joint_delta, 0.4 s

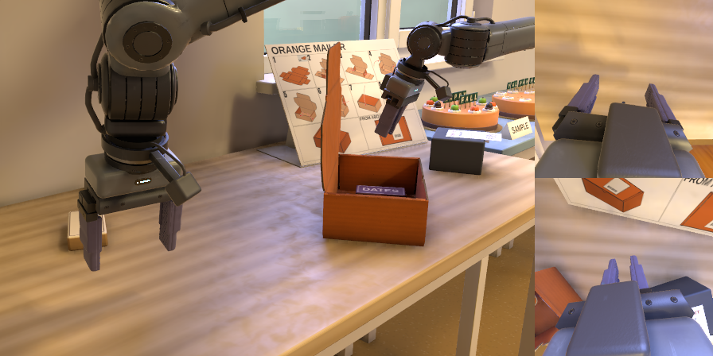R joints 0 17 -63 105 50 -75 13, 333 -46 870, 37 1 -93, 2 -100 0, 24. L joints -2 54 11 48 -64 -15 16, 336 681 857, 26 -9 -96, -33 -94 0, 84. Torso joints 658. Base. Camera -147 1070 1133, 56 -77 -30, -81 -58 0

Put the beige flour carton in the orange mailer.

R500501499501501500500500 L498500501502500499501500 B529520385
